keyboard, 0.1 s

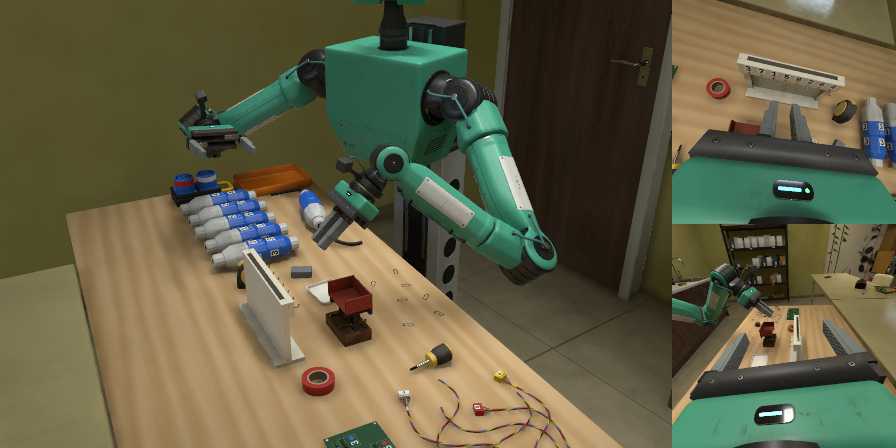R -260 509 1430, 50 7 -87, -86 -13 -50, 110. L -45 614 1183, -67 68 -29, -43 -4 90, 19. Camera 814, -1 44 90, 100 3 0

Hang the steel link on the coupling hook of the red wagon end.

L> a10 f20 s2 l1
